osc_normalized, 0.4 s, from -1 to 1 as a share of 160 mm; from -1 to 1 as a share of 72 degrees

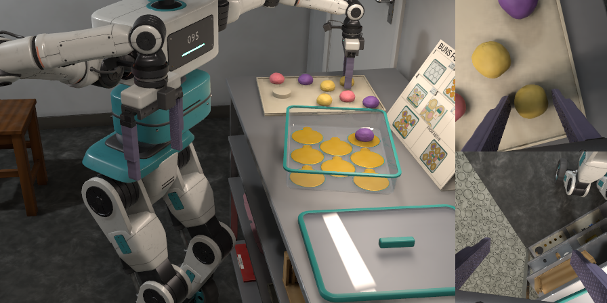R 324 -391 271, 0 0 -100, 0 100 0, 128. L 299 732 25, 0 0 -100, -45 89 0, 67. Base. Camera 1018 -1239 901, -46 74 -49, 85 53 0

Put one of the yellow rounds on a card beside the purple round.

[0.000, 0.000, 0.000, 0.000, 0.000, 0.000, -1.00, 0.001, 0.001, -0.011, 0.000, 0.000, 0.000, 0.38, 0.000, 0.000, 0.000]
